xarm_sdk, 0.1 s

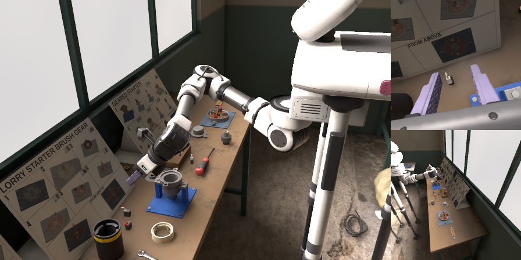R 685 225 133, 66 0 -75, -9 -99 -7, 44. Base. Camera 200 1054 793, 28 -84 -47, -95 -31 -3
arm.set_servo_cartesian([685.3, 224.5, 133.4, -174.4, -40.9, -8.8])
arm.set_gripper_position(340)
base.move(0.0, 0.0, 0.0)

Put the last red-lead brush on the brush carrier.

arm.set_servo_cartesian([673.8, 269.2, 112.1, -177.2, -40.5, -7.4])
base.move(-0.1, -0.1, 0.0)
